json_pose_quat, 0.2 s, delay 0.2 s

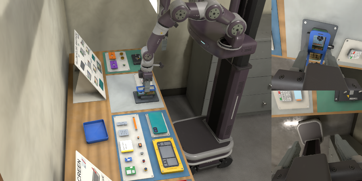R 315 -152 192, 0 0 -100, 0 -100 0, 94. L 496 99 73, 0 0 -100, -14 -99 0, 46. Base. Camera 954 1364 1070, -24 -76 -61, -96 29 1
{"right": {"position": [0.315, -0.152, 0.192], "rotation": [0.000, -1.000, 0.000, 0.001], "gripper": 0.094}, "left": {"position": [0.496, 0.099, 0.073], "rotation": [0.001, -0.998, 0.068, -0.001], "gripper": 0.046}, "base": [0.000, 0.000, 0.000]}

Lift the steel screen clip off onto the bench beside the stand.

{"right": {"position": [0.331, -0.135, 0.184], "rotation": [0.000, -1.000, 0.005, 0.002], "gripper": 0.054}, "left": {"position": [0.494, 0.118, 0.075], "gripper": 0.036}}
